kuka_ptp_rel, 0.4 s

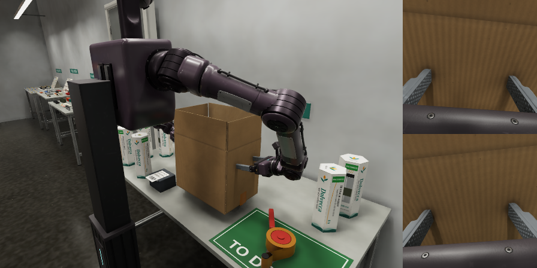R joints 55 59 -104 75 -5 69 -140, 431 -199 275, -4 98 -18, 100 3 -4, 110. L joints 64 58 -124 79 27 62 -118, 424 186 276, 3 -98 -19, -100 -3 3, 110. Torso joints 946. Base. Camera -332 -780 725, 62 72 -32, 75 -66 -3

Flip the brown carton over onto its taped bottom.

R: PTP_REL {A1 4.83, A2 -2.21, A3 -7.69, A4 0.48, A5 -3.96, A6 -11.73, A7 -5.54}
L: PTP_REL {A1 3.98, A2 -1.76, A3 -3.39, A4 1.80, A5 -14.91, A6 -10.71, A7 -12.55}
L: GRIP(109.9)
